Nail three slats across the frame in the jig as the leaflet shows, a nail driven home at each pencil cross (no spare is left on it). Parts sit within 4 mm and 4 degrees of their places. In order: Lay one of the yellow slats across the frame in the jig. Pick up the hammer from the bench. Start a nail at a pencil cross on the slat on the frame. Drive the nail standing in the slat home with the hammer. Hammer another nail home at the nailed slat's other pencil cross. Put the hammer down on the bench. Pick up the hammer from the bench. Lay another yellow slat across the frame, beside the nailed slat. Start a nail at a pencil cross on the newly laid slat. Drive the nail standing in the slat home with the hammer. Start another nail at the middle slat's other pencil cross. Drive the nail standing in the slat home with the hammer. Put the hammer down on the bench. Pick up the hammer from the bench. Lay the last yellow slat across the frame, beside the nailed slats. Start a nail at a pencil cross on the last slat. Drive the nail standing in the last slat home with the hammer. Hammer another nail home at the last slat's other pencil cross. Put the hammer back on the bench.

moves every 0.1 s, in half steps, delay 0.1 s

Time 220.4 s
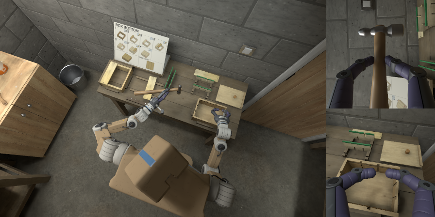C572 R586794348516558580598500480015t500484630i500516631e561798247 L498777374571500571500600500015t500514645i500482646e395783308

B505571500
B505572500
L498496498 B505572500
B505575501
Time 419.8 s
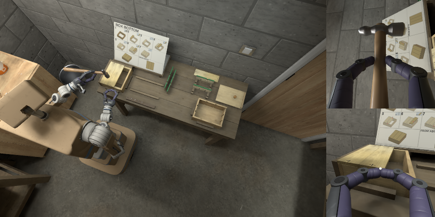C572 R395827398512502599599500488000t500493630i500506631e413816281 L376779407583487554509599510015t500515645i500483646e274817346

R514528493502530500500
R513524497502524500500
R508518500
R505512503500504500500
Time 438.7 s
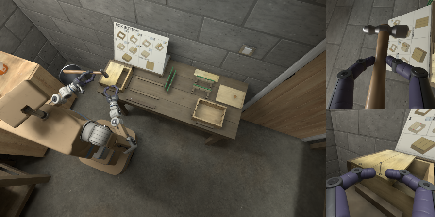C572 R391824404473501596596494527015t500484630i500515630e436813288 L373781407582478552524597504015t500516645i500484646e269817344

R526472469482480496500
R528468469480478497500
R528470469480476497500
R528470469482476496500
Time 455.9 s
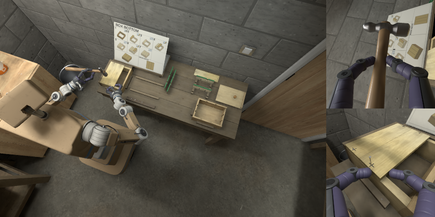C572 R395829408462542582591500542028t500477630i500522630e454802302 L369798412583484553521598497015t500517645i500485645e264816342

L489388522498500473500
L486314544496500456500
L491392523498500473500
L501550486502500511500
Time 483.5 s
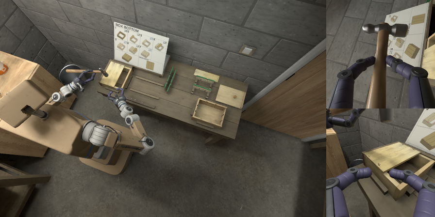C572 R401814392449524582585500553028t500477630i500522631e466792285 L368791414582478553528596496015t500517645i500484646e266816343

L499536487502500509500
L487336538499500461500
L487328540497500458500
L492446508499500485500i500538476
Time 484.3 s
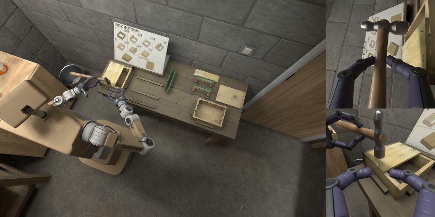C572 R401814391449524582585500553028t500477630i500522631e466792285 L370813409584493553510599498015t500516645i500484646e265816338

L487332540497502460500t500471485i500535479
L493426513500502482500
L494486499501500494500
hold
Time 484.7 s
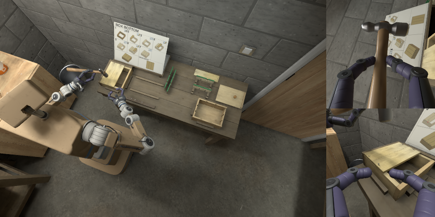C572 R401814392449524582585500553028t500477630i500522631e466792285 L368789415582477553529596496015t500517646i500485646e267816343

hold
hold
hold
hold
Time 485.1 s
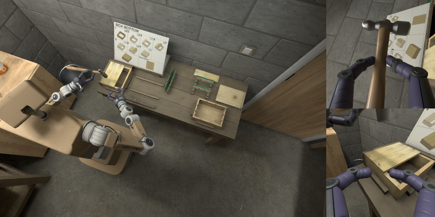C572 R401814391449524582585500553028t500477630i500522631e466792285 L368789414582477553529596497015t500517646i500484646e267816343

L499498504495500495500
L500502510492502492500
L498500508493502494500
L498520498497500503500
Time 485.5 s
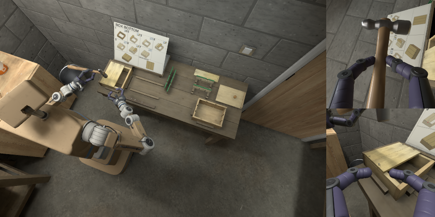C572 R401814391449524582585500553028t500477630i500522631e466792285 L368790415581476553532595494015t500517646i500484646e268817344

L505624468503500531500
L510696449505500548500
L501538488502500509500
L491334539495500460500t500474486i500538477
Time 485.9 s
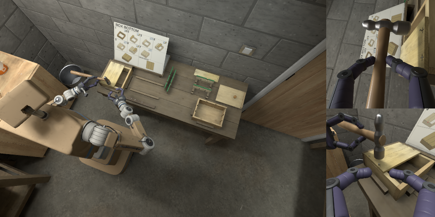C572 R401814391449524582585500553028t500477630i500522631e466792285 L369814410584492553513599495015t500516645i500483646e265816339

L489330539495500460500
L494446509499500487500
L503618470503500530500
L508698448505500548500
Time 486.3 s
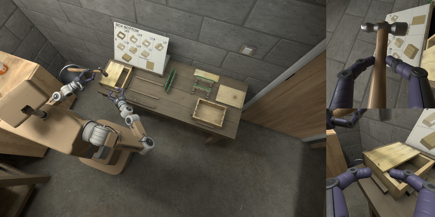C572 R401814392449524582585500553028t500477630i500522631e466792285 L368792416582478553530595492015t500516645i500484646e268817343

L499540485502500509500
L492336537495500460500e514502538
L491328541495502458500t500471485i500535479e517502541
L494446509499502487500
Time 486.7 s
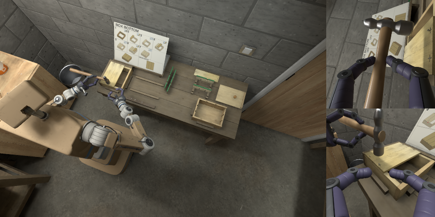C572 R401814391449524582585499553028t500477630i500522631e466792285 L369799414583483553525597493015t500517645i500485646e266816342

L503614468504500528500
L508696448507498549500
L499544485502500511500t500473486i500537477
L489334539495500460500
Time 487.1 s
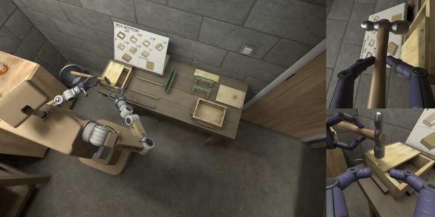C572 R401814391449524582585500553028t500477630i500522631e466792285 L370814410584492553512599495015t500515645i500483646e265816339

L489330540495500460500
L494448509499500487500
L505616470504500528500
L510696449506500546500
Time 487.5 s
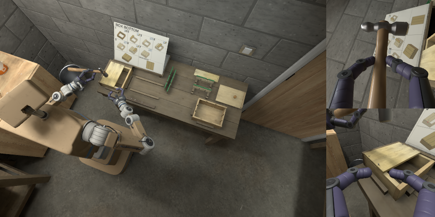C572 R401814392449524582585500553028t500477630i500522631e466792285 L368792416582479553530595492015t500516645i500484646e267816343

L499542485502500509500
L490336537495500460500
L488328542495500460500t500471485i500535479
L494450509499500487500
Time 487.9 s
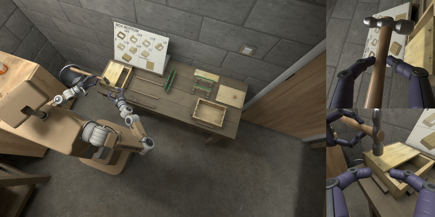C572 R401814391449524582585499553028t500477630i500522631e466792285 L369799414583482553525597493016t500517645i500485646e267817342

L505616468504500528500
L510696449507500549500
L499540487502500511500
L489336539495500460500t500474487i500538477
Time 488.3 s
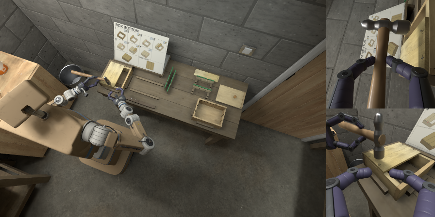C572 R401814391449524582585499553028t500477630i500522631e466792285 L370816410585493553511599495015t500517645i500485646e265816339

L489334539495502460500t500472486i500536478
L493430513t500473486i500538476
L494486499499500496500
hold
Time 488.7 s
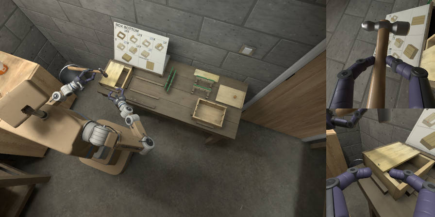C572 R401814392449524582585500553028t500477630i500522631e466792285 L368791416582478553531595492015t500516645i500484646e268817344

hold
hold
L504496509498500502500
L509494516493500503500
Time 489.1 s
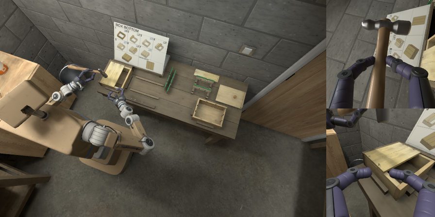C572 R401814391449524582585500553028t500477630i500522631e466792285 L368790416582477553532594492015t500516645i500484646e268817343

L506494512
L501516496499500504500
L503624468507500530500
L504698448511500550500
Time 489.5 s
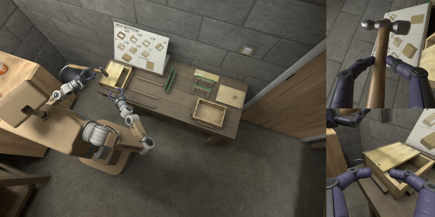C572 R401814391449524582585500553028t500477630i500522631e466792285 L370795417583483554526596490015t500516645i500484646e267817343

L497538487502500509500e490498500
L493338537490500461500
L495326542491502459500i500535479
L496448509497502487500
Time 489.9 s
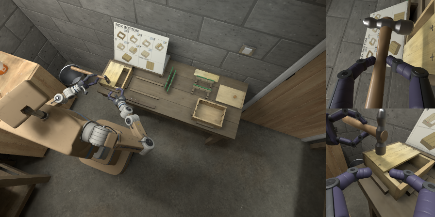C572 R401814391449524582585499553028t500477630i500522631e466792285 L370799416583485554523597491015t500517645i500485646e267816344

L501616469506500528500
L502696447514498548500
L497534487503500507500
L495338538490500461500
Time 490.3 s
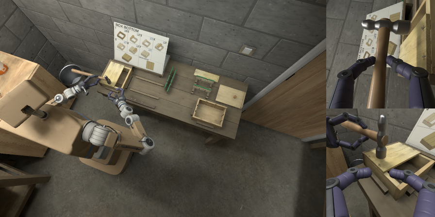C572 R401814391449524582585500553028t500477630i500522631e466792285 L370814413584494553511599494015t500516645i500484646e266816341

L495328542490500461500
L496448509497500487500i500537476
L501614469506500526500
L502696447512500548500
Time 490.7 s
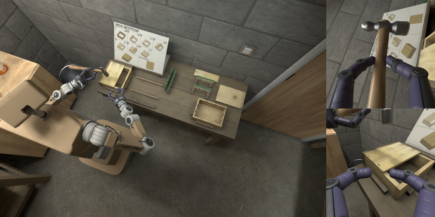C572 R401814392449524582585500553028t500477630i500522631e466792285 L370792418582482554528595489015t500516645i500484646e269817346

L497540485504500509500
L493338537492500461500
L495332542490502461500i500535480
L496450509497502487500
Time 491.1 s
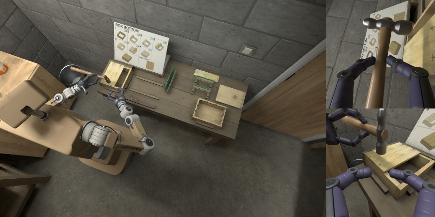C572 R401814391449524582585499553028t500477630i500522631e466792285 L370799416583485554523597491015t500517645i500485645e268817344

L501616469506500526500
L502698447512498548500
L497534487502500509500i500537478
L493338537490500461500i500539476
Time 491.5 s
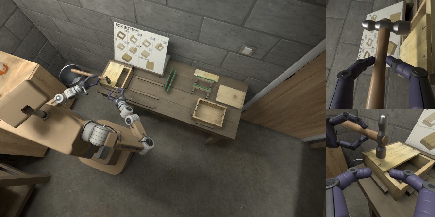C572 R401814391449524582585500553028t500477630i500522631e466792285 L370814413584494553511599494015t500515645i500483646e266816341

L495326542491500459500i500536478
L496454507498502489500i500538476
L501616467508500528500
L502696447512500548500
